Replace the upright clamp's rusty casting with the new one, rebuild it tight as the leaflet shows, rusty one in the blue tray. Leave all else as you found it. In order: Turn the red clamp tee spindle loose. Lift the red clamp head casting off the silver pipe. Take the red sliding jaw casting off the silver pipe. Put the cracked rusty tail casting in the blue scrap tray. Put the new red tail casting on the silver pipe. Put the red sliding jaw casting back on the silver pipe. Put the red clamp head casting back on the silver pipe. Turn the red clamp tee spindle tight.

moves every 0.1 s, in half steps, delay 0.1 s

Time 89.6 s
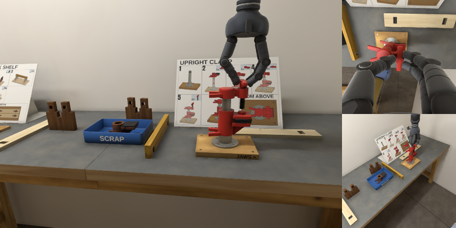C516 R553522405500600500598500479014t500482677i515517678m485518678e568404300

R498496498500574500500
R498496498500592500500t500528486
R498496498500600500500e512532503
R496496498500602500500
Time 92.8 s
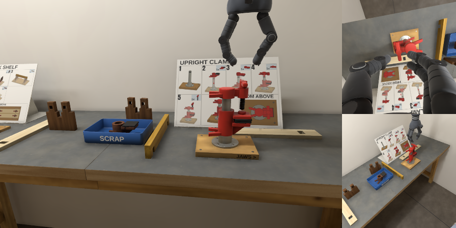C516 R553503405500600500408500538058t500459677i515538679m485540679e566396297

R500468500
hold
hold
hold
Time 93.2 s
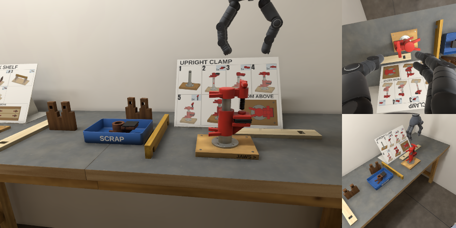C516 R554500405500600500408500538079t500449677i515550678m485550679e565394297

hold
hold
hold
hold
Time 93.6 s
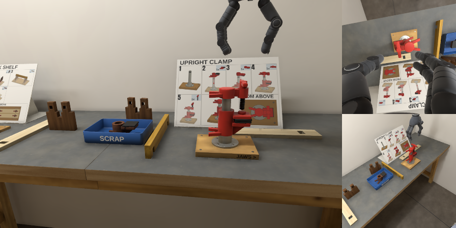C516 R554499405500600500408500538079t500449677i515550678m485550679e565393297

hold
hold
hold
hold
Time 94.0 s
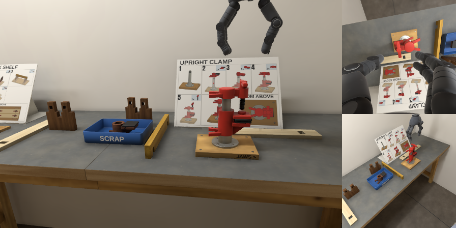C516 R554500405500600500408500538079t500449677i515550678m485550679e565393297

hold
hold
hold
hold
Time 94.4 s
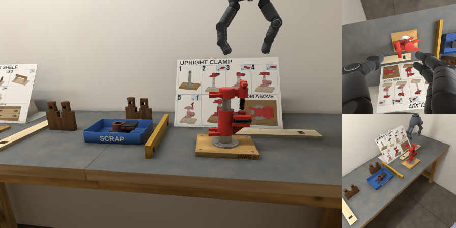C516 R554500405500600500408500538079t500449677i515550678m485550679e565393297

done
